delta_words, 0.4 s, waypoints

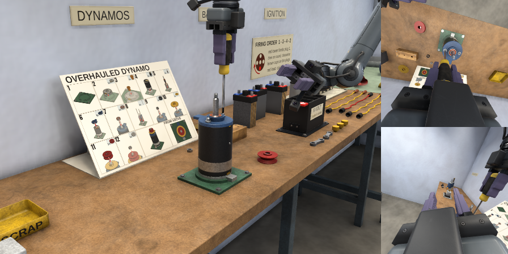R 245 152 885, -60 -15 -78, -63 -50 59, 44. L 85 112 926, 0 100 2, -62 1 -79, 30. Base. Camera 427, 0 30 95, 100 1 0

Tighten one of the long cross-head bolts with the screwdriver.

R right 1 tipaway 0 L down 6 cw 28 close 30 B500500500
